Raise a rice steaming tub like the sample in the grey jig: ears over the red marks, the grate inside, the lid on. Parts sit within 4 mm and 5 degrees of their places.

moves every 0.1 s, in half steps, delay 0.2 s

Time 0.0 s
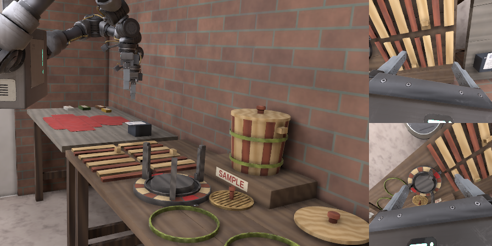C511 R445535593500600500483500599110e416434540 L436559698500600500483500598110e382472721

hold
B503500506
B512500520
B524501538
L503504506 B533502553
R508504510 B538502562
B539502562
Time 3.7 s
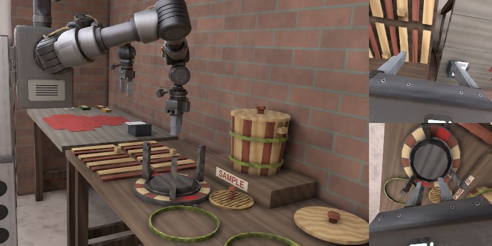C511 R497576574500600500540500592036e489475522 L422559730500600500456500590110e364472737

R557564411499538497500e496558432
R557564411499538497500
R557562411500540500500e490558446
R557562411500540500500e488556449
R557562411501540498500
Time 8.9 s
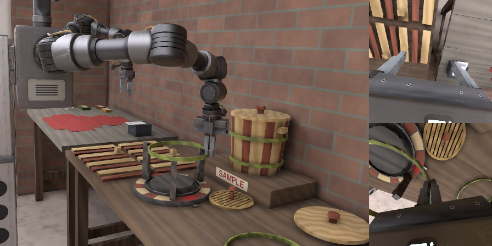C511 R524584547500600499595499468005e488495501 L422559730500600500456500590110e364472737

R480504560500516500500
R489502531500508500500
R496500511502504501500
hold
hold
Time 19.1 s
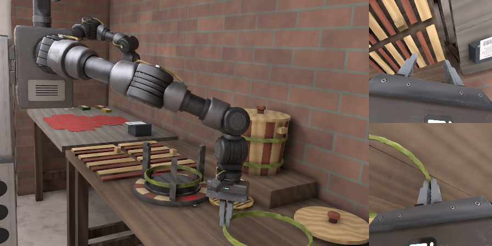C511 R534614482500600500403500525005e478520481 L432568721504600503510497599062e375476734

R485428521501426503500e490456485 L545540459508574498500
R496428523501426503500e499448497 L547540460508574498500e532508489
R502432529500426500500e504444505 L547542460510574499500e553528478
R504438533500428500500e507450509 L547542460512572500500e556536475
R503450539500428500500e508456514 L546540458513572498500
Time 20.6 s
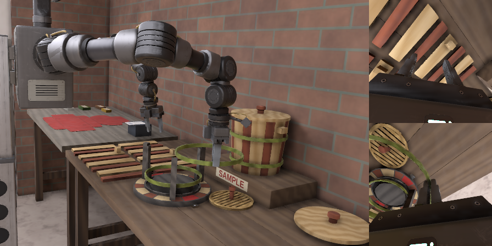C511 R528584520500600500518500402005e482494487 L468600688519597513585490449062e416498711

R482500617503432499500 L527550479511542502500
R471502611502436501500e514494539 L515544486507526500500e513542482
R467504603502440501500e520498568 L507534492504512500500e503542495
R470502582499454502500 L500520500
R478502557499468502500 L499510502
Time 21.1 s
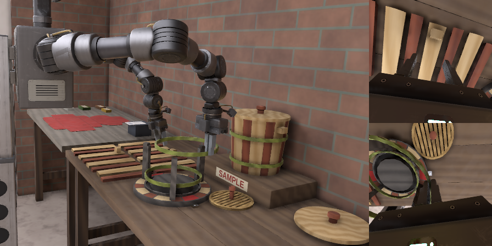C511 R524584550500600500573500431005e489492505 L477612681523596514554500416062e423508702

R487502530500482500500
R495500509
hold
hold
hold
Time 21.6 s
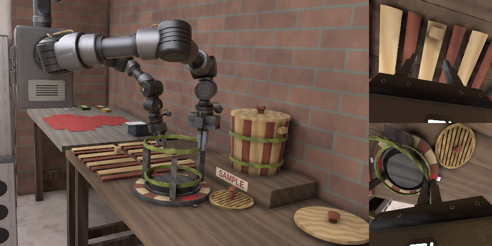C511 R520585564500600500588500453005e492491515 L477615681523596515554500416062e423512702

R499502502
R500504500502500501500 L498504499
R499508497 L496518495
R499510497503500499500 L493532491
R500514500 L491544492
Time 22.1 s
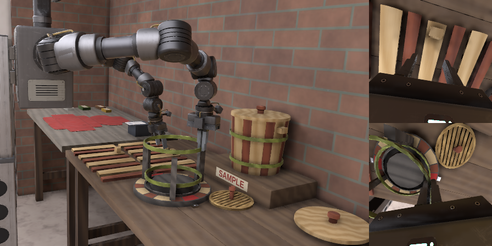C511 R520585564500600500588500453005e492492515 L477616681523596515554500416062e423512702

R500516500 L492546493
R500516500 L493542496
R498514499 L495534497
R498510499 L495524497
L498514499
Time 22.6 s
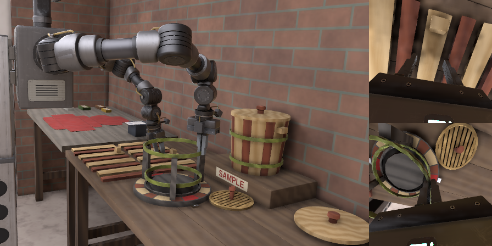C511 R520589563500600501588500453005e492494514 L475626679523596515554500416062e423520700

R500502500
hold
hold
hold
R500500500501500498540 L500500500498500499460
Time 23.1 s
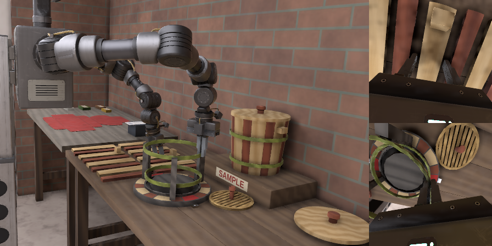C511 R520590563500600501588501453005e492495515 L475629679523596515554500416062e423523699

R500498500501500498540 L500500500498500499460
R500498500501500498540 L500500500500500500460
R500498500501500498540 L500500500500500500460
R500500500500500500540 L500500500500500500490
R500498500500500500540 L498498499500500500490
R499484502500500500540 L498498499500500500490
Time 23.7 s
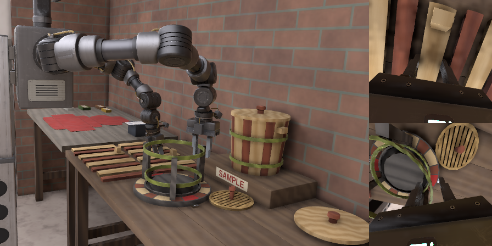C511 R520590563501600501588500453048e492495514 L475630679523596514554500416049e422523700

R497466505502500501533 L500494500
R489444519504502505500 L500482500
R477432535508504510500 L499466502
R464422560512508514500 L497444501499506497500
R455420576514510520500 L494426499496512495500
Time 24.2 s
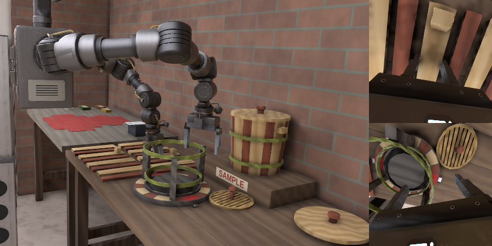C511 R519584565499600502588502452110e491492514 L475628679523596514554499416049e422522700

R449420586516510524500 L490416485492526490500
R449420591519510523500e498472527 L489414472486540485500e458436559
R447424589519510523500 L489418456483552478500e447450566
R446424591518510525500 L489420444481560470500e435466571
R443434596517510526500 L489424440482562464500e432482567
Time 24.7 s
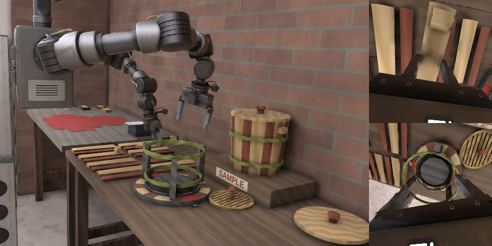C511 R508563584483597517582523447110e491484519 L473610676532595504538492408049e417508710

R443442601517510526500 L490422443484560460500
R441450604517510526500 L490422443487558455500
R441456604515508525500 L490420443489556452500
R444462599515508523500 L489420444492552447500
R451464587513508522500 L488420446494548443500
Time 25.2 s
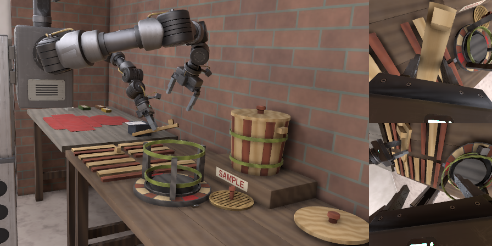C511 R493547610465587533568548445110e492482528 L470589661553579469480476405049e400503726

R463474562511506516500e503514518 L488426449496540444500e454532526
R478484538507502511500e501510517 L490434454497532450500
R490492517 L491450464497524461500
L494468478498516476500
L497484489498508487500
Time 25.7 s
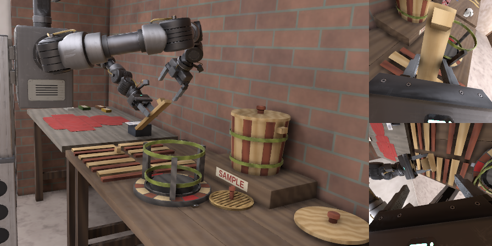C511 R482539629453577544556564448110e492486538 L467570648566549442437493423049e387510735

hold
hold
hold
R496506502500502500460
R490514508500502500460
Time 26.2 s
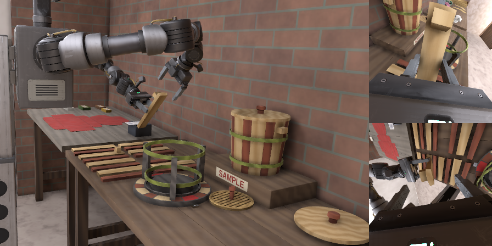C511 R482539630453576544556564448110e493486539 L466565645566540437431500427049e385513736

R483526518501500498460
R475534522499500497460
R476534521498500499460
R483526518500502500460
R490514508500502500460
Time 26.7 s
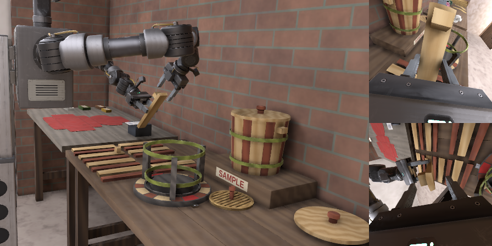C511 R478544634454577544556564447069e493490541 L466566645566540437431500427049e385513735

R496504502500500500460
R498500499500500500467
hold
hold
hold
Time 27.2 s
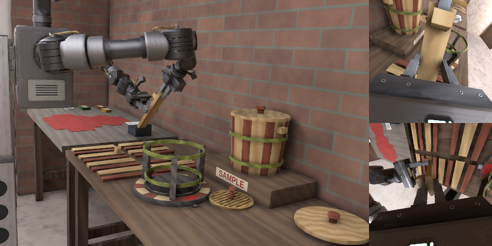C511 R476547635454577544556564447016e493492542 L466566645566540437431500428049e385513736

R500500500
hold
hold
L499500502500500500513
L498498503
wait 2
L498500499
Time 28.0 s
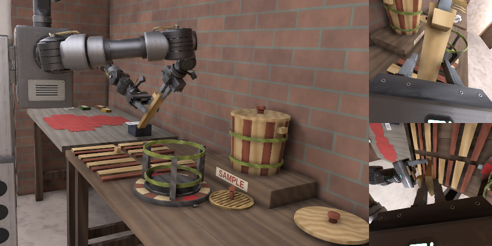C511 R476547636454577544556564446016e493493542 L466565645566540437431500428062e385512736

R501498498 L495498501
R502496492496506502500 L487496511501498503500
R505490484488516505500 L479496516500496507500
R508482470477532507500 L483512506501490522500
R514474457468546511500 L492526493500486532500
R518470446462556513500 L501522491499488525500
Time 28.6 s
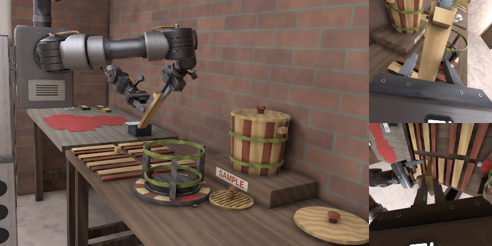C511 R477547634455578543552562441016e493492541 L464565647566542438432498427062e382511737

R521468441460560516500e490452473
R520470442460562516500e488446470
R518470443460564513500e484440472 L499504497501498503500
R518472443462566510500e481438470 L509534477501486526500
R520472440464568509500e475432471 L520568454502472552500
